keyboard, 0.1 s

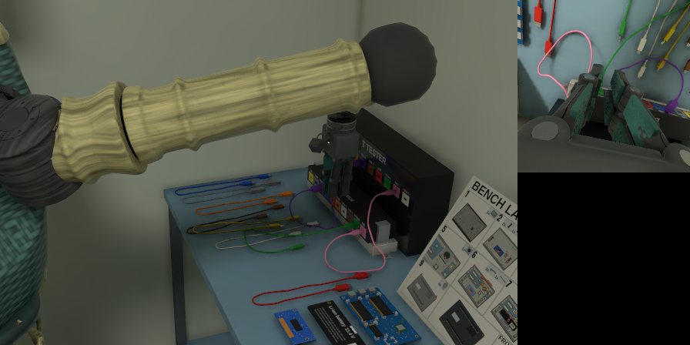R 190 696 1312, 0 100 1, -35 -1 94, 14. Base. Camera 862, 1 45 89, 100 -2 0

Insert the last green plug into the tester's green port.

> a12 r2 s6
